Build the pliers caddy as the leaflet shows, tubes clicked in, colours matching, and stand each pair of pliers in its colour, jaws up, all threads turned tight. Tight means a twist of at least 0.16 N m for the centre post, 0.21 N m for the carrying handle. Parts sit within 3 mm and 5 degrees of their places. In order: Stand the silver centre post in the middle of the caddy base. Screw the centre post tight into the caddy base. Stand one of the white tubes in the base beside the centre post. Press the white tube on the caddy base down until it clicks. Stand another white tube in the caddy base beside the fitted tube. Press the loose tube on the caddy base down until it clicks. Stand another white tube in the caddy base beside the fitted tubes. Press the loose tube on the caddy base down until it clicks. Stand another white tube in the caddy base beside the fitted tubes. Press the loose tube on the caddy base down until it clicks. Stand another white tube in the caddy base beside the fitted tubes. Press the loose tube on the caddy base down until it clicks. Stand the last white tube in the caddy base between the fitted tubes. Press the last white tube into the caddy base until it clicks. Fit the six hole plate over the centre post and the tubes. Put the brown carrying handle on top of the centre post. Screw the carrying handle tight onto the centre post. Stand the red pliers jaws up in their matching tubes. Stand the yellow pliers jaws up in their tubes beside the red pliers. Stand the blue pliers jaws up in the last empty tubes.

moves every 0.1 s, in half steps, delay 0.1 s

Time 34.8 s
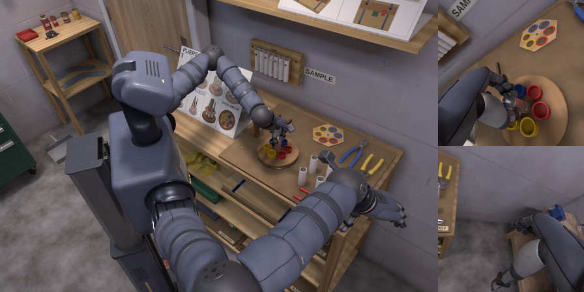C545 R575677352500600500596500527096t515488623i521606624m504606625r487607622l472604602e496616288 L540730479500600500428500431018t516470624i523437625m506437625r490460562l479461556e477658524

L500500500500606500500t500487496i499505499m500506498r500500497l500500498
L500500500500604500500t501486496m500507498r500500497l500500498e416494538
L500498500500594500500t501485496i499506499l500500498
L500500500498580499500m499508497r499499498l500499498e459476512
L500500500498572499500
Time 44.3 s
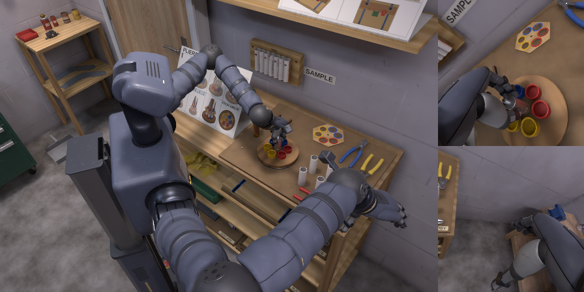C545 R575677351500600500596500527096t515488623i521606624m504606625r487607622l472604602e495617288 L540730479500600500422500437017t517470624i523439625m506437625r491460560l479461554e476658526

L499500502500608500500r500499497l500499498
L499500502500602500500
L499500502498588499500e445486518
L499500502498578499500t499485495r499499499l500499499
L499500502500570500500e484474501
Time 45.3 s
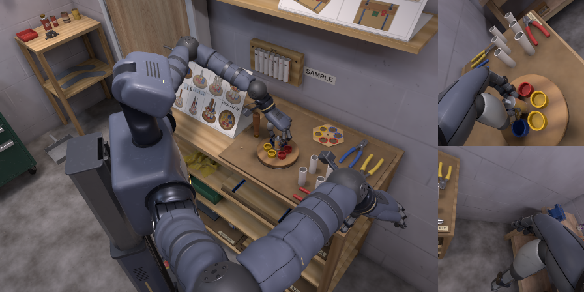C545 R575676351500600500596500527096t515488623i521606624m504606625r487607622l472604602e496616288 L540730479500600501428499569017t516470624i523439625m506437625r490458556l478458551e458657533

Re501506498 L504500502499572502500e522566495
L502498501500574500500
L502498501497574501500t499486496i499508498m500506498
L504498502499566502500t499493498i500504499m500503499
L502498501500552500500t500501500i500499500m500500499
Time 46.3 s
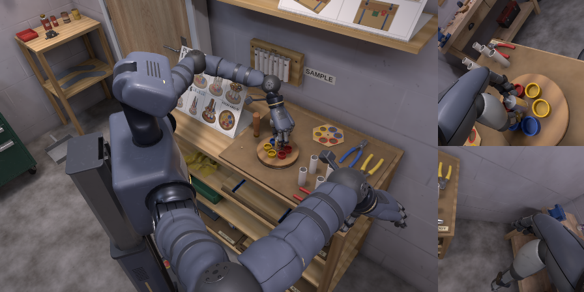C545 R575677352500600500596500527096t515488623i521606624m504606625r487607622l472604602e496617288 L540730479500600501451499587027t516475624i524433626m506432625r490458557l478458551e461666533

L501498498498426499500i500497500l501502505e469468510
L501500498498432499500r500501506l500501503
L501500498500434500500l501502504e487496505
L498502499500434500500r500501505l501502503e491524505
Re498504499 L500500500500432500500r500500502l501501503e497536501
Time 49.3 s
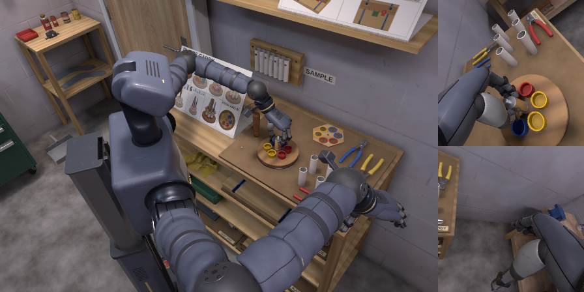C545 R575677352500600500596500527096t515488623i521606624m504606625r487607622l472604602e496617288 L540730479500600501423500564016t517470625i524439626m506438625r490459557l479459552e455669535

L500498500500520500500
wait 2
Lt497480493m499507497r500499499
hold
L500498500500502500500
hold
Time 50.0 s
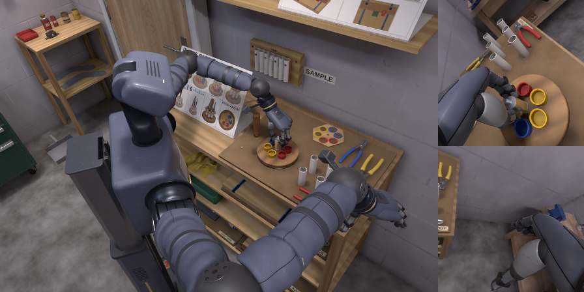C545 R575677352500600500596500527096t515488623i521606624m504606625r487607622l472604602e496616288 L540730479501600501429500571016t518470625i524439626m505439625r490457556l478458551e456669534

Lt496480493
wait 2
L500498500500494500500t497488497i499507498m500504499
L500498500500488500500t500498500i500501500m500501500
L500498500500478500500t500501500i500499500m500499500
L500500500500466500500t500502500i500497500m500498500
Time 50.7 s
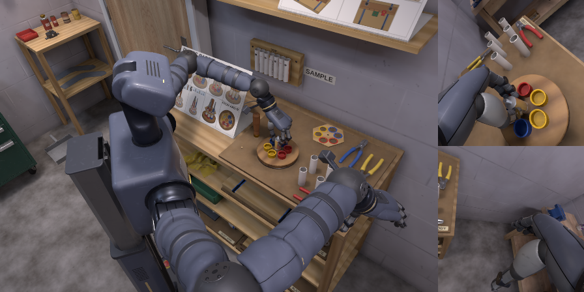C545 R575677352500600500596500527096t515488623i521606624m504606625r487607622l472604602e496616288 L540730479501600500425500566018t518471625i524438626m505438625r490457556l478458551e455669535

L500500500500458500500t500503499i500496499m500496499
L498500499500452500500t500505500i500492500m500494500r500501501l500501501
L498500499499450502500t499504500i500494500r500501502e505496498
L500500500500452500500t498501500i500497500m501497500r500501505l500501504
L500498500500470500500r500501504l500501504
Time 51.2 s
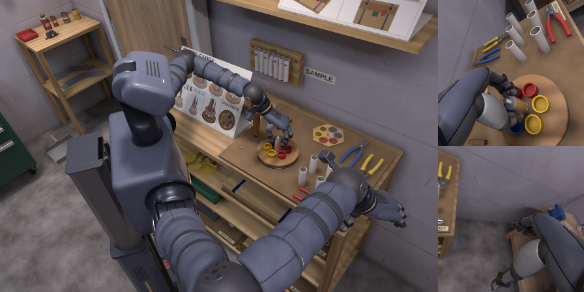C545 R575677352500600500596500527096t515488623i521606624m504606625r487607622l472604602e496617288 L540730479500600500405500530031t517477625i524430626m505432625r490458557l478459552e455668535

Lr500501507l501501506
L500500500500498500500l500500503
Lr500501504l500500503
hold
Lt499495500i500505500m500503501r500500501l501501502
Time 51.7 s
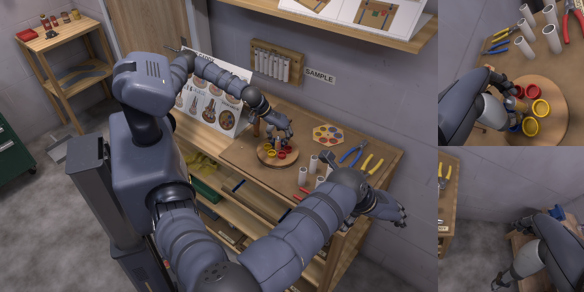C545 R575677352500600500596500527096t515488623i521606624m504606625r487607622l472604602e496617288 L540730479500600500402500521030t516476625i524431626m506431625r490460565l478460558e455669535

Lt499494500i500506500m500504501
L500498500t500494500i500506500m500505500
Lt500497500i500506500m500506500
Lt500500499i500506500m500506500
Lt500494498i499503499m500503499
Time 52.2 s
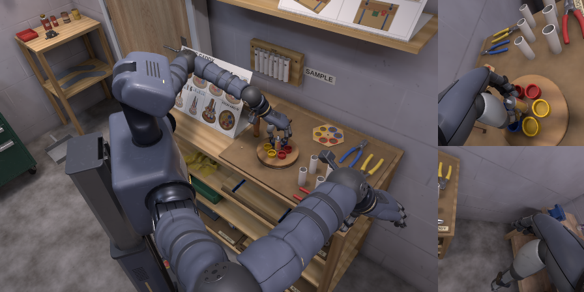C545 R575677352500600500596500527096t515488623i521606624m504606625r487607622l472604602e496617288 L540730479500600500402500521020t515472625i524438626m506437626r490460566l479461559e455668535

L500500500500502500500t502482495i498507497m500506496r500500498l500500498
L498502499500510500500t503472490i498511495m499510494r500500497
L500502500500518500500t503469488i498513495m499512494l501500497
L500502500500524500500t503471489i498514495r500500497
L501500498500526500500t502472489r500500497l501499497
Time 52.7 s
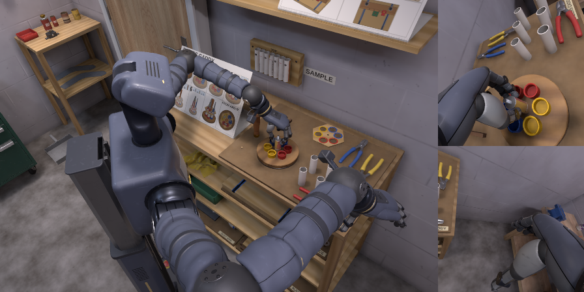C545 R575676352500600500596500527096t515488623i521606624m504606625r487607622l472604602e496617288 L540730479500600500405500532016t517469624i524438625m505438625r491460563l479461557e454668535

L503502499500528500500
L501502498500528500500t500472489r500500497l500500498
L501500498500528500500l500500498
L501500498500530500500t497473489r499500497l500500498
L501502498500530500500
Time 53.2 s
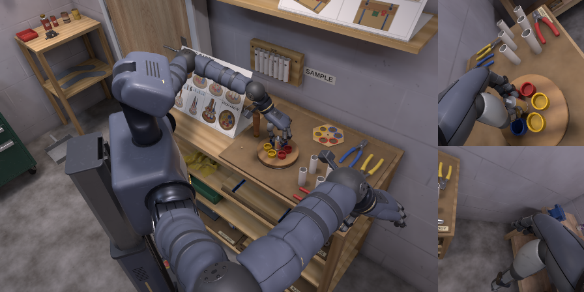C545 R575677352500600500596500527096t515488623i521606624m504606625r487607622l472604602e496617288 L540730479500600501417500555015t519469624i524439625m505439625r490460559l479460553e455668535

L501502498500528500500
L501500498500528500500t495473489r500499499l500499499e510496498
L501500498500528500500
L501500498500518500500
Lt493473489r500498499l500499499
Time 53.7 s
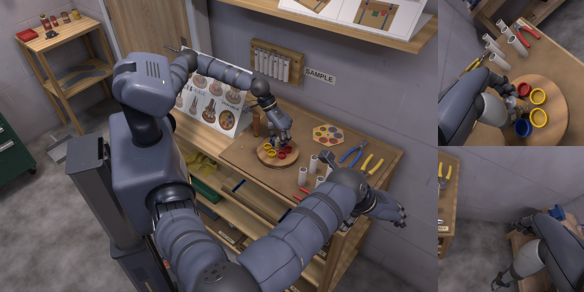C545 R575677352500600500596500527096t515488623i521606624m504606625r487607622l472604602e496617288 L540730479500600501431500573015t520469624i524439625m505439624r490459557l478459552e456668534

hold
hold
L501500498500496500500t495486496i499507498m501505498
L501502498500488500500t501500500i500500501m500501500r500501500l500500501
L501502498500478500500t500501500i500498500m500498500
L500502500500468500500t500502500i500497500m500497500
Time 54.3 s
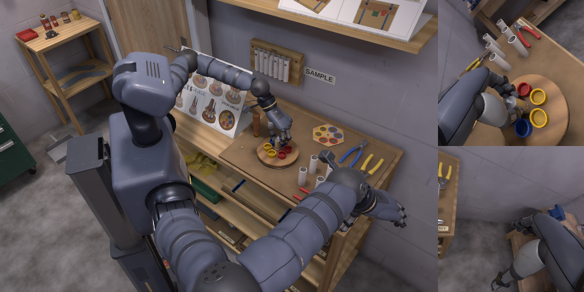C545 R575677352500600500596500527096t515488623i521606624m504606625r487607622l472604602e496617288 L540730479501600501427500568017t521471625i524438626m505438625r490458556l478458551e456668534

L500502500500454500500t500503500i500496500m500496500
L500496500498448499500t498507500i500492500m500492500r500501502l501501502
L500478500498466499500t497506500r500501504l501502503
L501460498500488500500t496502500i500497500m501497501l500501502
L511448492502502501500t497503500i500496500m501497501r500500506l501502503
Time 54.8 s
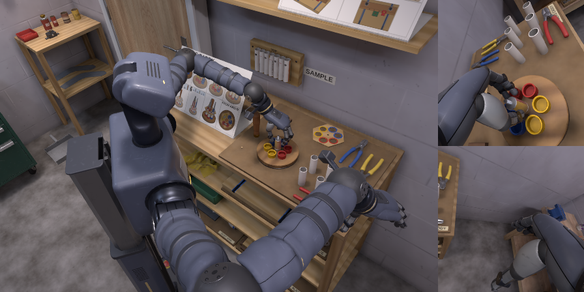C545 R575677352500600500596500527096t515488623i521606624m504606625r487607622l472604602e496617288 L540727479501600500408501539032t518477625i524430626m505430625r490460559l478460554e454666535

L522444482500508500500t498502500m501497500l501502503e526474492
L540456466500514500500r500500504
L558474452500520500500t499501500l500500502
L569488442499524502500r500500502
L575494440500526500500
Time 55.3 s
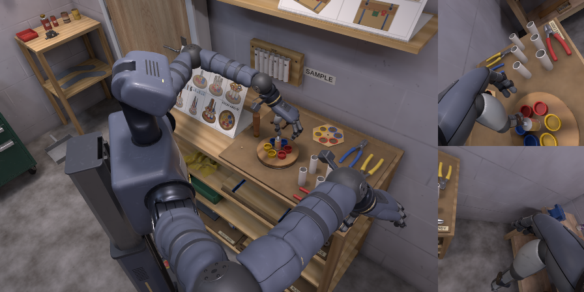C545 R575677352500600500596500527096t515488623i521606624m504606625r487607622l472604602e496616288 L550716470500600500414500550038t516479625i524426626m506427625r490460565l479462558e469662530

L573496439500526500500l500500501
L568500444498524499500
L558512452498520499500l500499501e565512455
L546528462501516498500e549514461
L526538477e526518477
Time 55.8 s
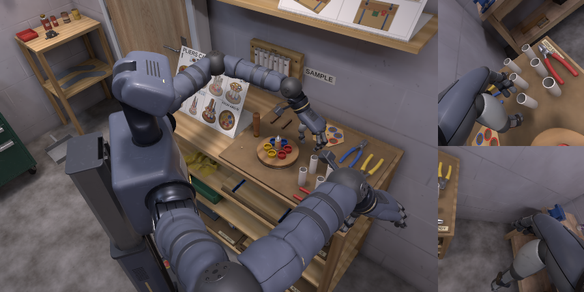C545 R575677352500600500596500527096t515488623i521606624m504606625r487607622l472604602e496616288 L568718455500600500427500568038t515479625i524426626m506427625r490460566l479461559e488665517

L511538492500504500500e509518491
L503522499
hold
hold
hold
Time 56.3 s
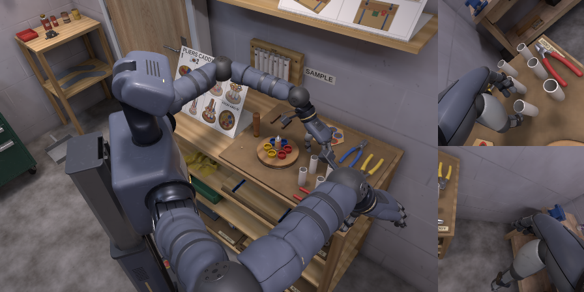C545 R575677352500600500596500527096t515488623i521606624m504606625r487607622l472604602e496616288 L571724453500600500429500570038t515479625i524426626m506427625r490460566l479461559e490667515

L501514503498498499500
L501530503t500495500i500505500m500504500
L501536503501498498500t500489500i500512500m500511500
L500530500t500490498i499505499m500504499r500500499
L498518499t500498500i499503500m500502500r499500500
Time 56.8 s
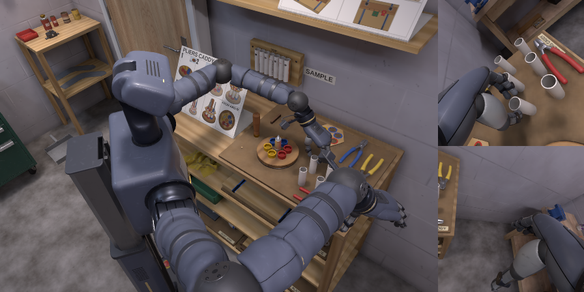C545 R575677352500600500596500527096t515488623i521606624m504606625r487607622l472604602e496616288 L571730453501600500428501569022t515472624i524434626m506434625r490460566l479461559e489671515

Lt500499499i499503499m500501500
L500502500t501485496i499512497m500508498r500500498l500500499
Lt503471489i498517495m499515495r500500497l501500497
Lt505465484i497519493m499516493
Lt505469487i497518494m499512495r500500497l501499497
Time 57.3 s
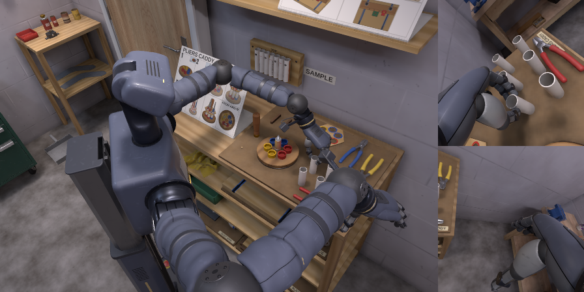C545 R575677352500600500596500527096t515488623i521606624m504606625r487607622l472604602e496616288 L571731453501600500428501569017t514469623i523435625m506437624r490460563l479461557e489671515

Lt504477492i498515495m500509496r500500497
Ll500500498
L500496500t503479493i499514496m500508497r500500497l500500498
L500478500t503481494i498513496m500507497l500500498
L497458501t503482494r500499497l500499498
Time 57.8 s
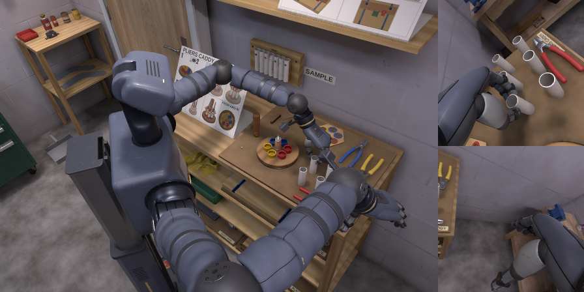C545 R575677352500600500596500527096t515488623i521606624m504606625r487607622l472604602e496616288 L571728453501600500428501569018t514469624i524435626m506437624r490460559l479460553e489671515

L491442500t503484495i498512497m500506498l500499498
L481434502500502500500m500505498r500499498e487466514
L460434505499504502500i498512496r500499499l500499499e471462524
L439438507499506502500r500499499l500499499
L422446512500506500500t503483495m500506498r500499499
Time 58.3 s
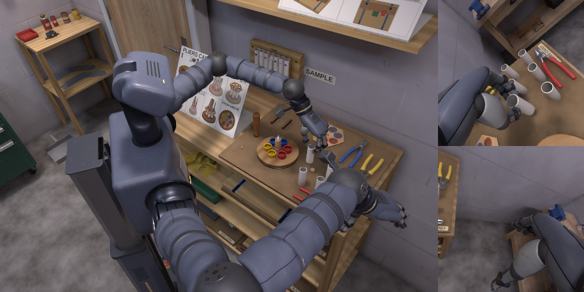C545 R575677352500600500596500527096t515488623i521606624m504606625r487607622l472604602e496617288 L563713454501600500430501571018t515470624i524436626m506437624r490458557l478458551e483662520

L413454517500508500500t503480493i498513496m500507497r499499499
L410462531499510502500t504476491i498515495m500509496r499499499
L414470546499510502500t504474490i498516495m499510496
L426480563499510502500r500499500e414494537
L436490576499510502500t504475491
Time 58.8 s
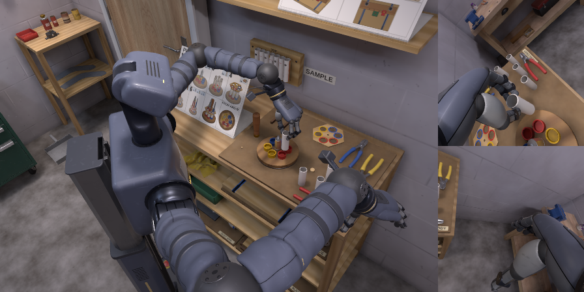C545 R575677352500600500596500527096t515488623i521606624m504606625r487607622l472604602e496617288 L540704464501600500436501577017t515469623i525435626m506438624r490457556l478458551e463660532

L447504579500510500500
L457520573501508503500t503478492m500507497
L472536551501506503500t503482494i497514495m501505497
L485546528t502488497i497511497m501502499
L494546513t503489497i497510497
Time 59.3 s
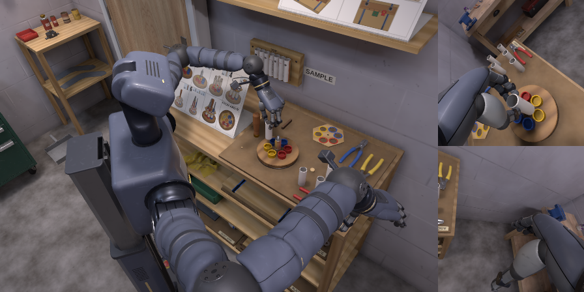C545 R575677352500600500596500527096t515488623i521606624m504606625r487607622l472604602e496617288 L531710480500600500441501580018t515469624i525436626m506438624r490457556l478458551e448664536

L498542504
L500538500
L500532500t502486496i498511497m500503499
L500520500t502484495m500504498
Li498512496
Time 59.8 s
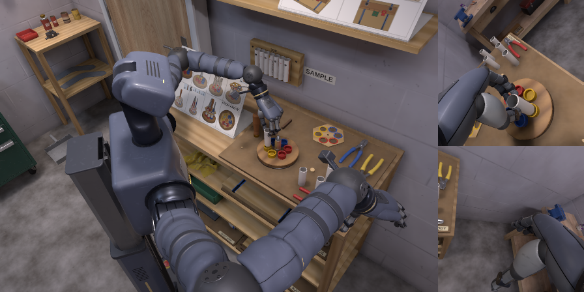C545 R575677352500600500596500527096t515488623i521606624m504606625r487607622l472604602e496617288 L530719481500600500441500580018t515470624i524435626m506438624r490457556l478458551e447667536

hold
hold
L503502504495500502500t503483495m500505499
L506504507489500506500t503482494i498513496m500505498
L506504507
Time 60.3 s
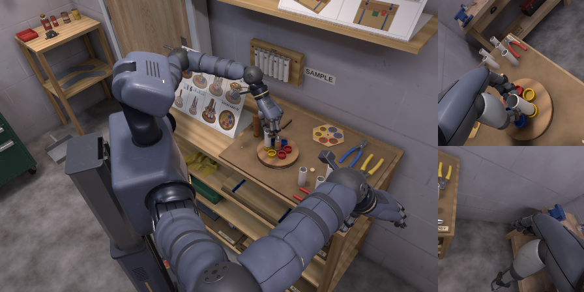C545 R575677352500600500596500527096t515488623i521606624m504606625r487607622l472604602e496617288 L531720481498600496441502580018t515470624i524436626m506438624r490457556l478458551e448667536

L503506504
L500510500t503483495
L498514499t503480493i497514495m500506498
L498520499t504477492i497516495m499508497
L500524500t504476491i497516494e503502499
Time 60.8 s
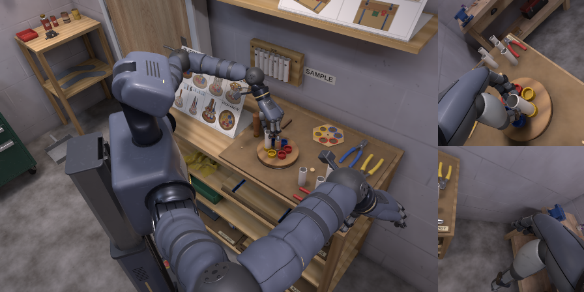C545 R575677352500600500596500527096t515488623i521606624m504606625r487607622l472604602e496617288 L531723482498600495441503580017t515469624i525436626m506438624r490457556l478458551e448668536

L500524500e503502499
L500524500m500507497e503504499
L498532499t504473489i496518493m500508496e503510499
L500540500t505470487i496520493m500510496e507508499
Re497502501 L501534503t505467485m500512495e504508500
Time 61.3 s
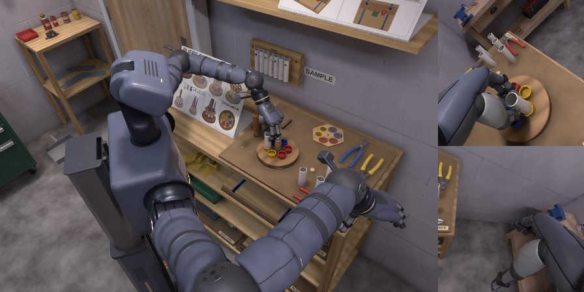C545 R575677351500600500596500527096t515488623i521606624m504606625r487607622l472604602e496617288 L531727481499600495440503580015t514468623i524436625m505441622r490457556l478458551e449669536

hold
L497522501
hold
hold
L497526501
L497530501
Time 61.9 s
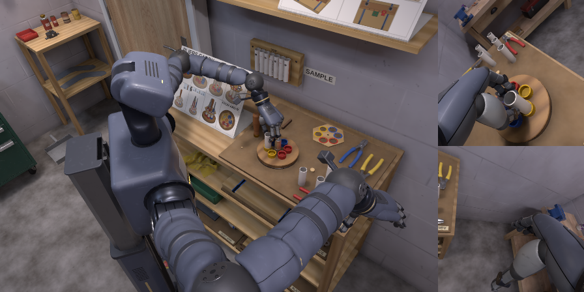C545 R575676351500600500596500527096t515488623i521606624m504606625r487607622l472604602e496616288 L531727481499600494441504580015t513468623i525436625m506441623r490457556l478458551e448669536

L497534501
L497536501
hold
L497536501
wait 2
L499520502501502507500t503482494i498510497m500505498
L498504504t501500500i500501500m500499500
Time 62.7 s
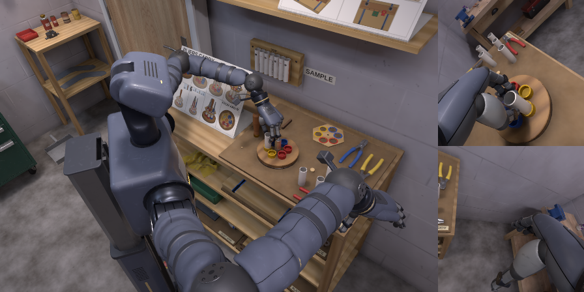C545 R574676351500600500596500527096t515488623i521606624m504606625r487607622l472604602e496616288 L531728481500600494441505580015t513468623i524436625m506441622r490457556l478458551e448669536

L499492502t500502500i500499500m500499500
L499482502t500503500i500498500m500497500
L498472499503500499500t500503500i500497500m500496500
L495468496506500496500t501507500i500494500m500492501r500501502l500501501
L496470494508500497500i499495500m500493502r500500504l501502505
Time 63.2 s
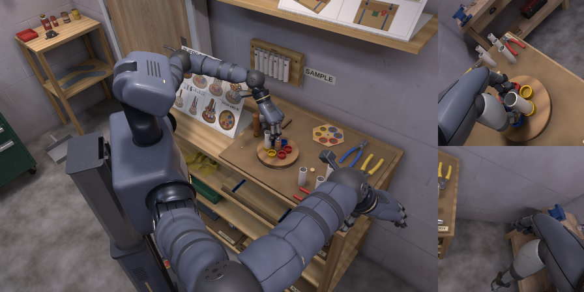C545 R575676352500600500596500527096t515488623i521606624m504606625r487607622l472604602e495616288 L531722481499600497441502581025t513474623i525431626m506435623r490457556l478458551e448668536

L497476496508500497500t502496501i499506500m501500503r500503510l501503509
L501484498t501496501i499506500m501502502r500502508l501502507
L500492500t501496501i500506500m500504501
Lt500495500i500506500m500506500
Li500506500m500506500
